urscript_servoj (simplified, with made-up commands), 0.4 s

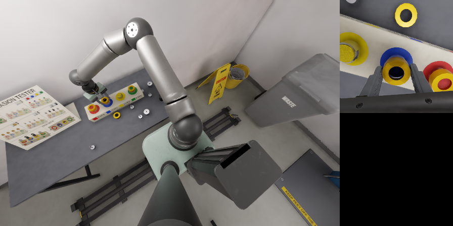R joints 7 62 60 96 -61 61 -129, 508 294 94, 0 0 -100, -38 92 0, 47. Torso joints 533. Base. Camera -20 120 754, 31 -20 -93, -53 -85 0
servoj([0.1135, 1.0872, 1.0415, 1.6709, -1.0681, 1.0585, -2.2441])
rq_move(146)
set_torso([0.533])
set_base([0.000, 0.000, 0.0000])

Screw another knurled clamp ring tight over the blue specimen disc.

servoj([0.1077, 1.0971, 1.0309, 1.6701, -1.0764, 1.0481, -2.2383])
rq_move(175)
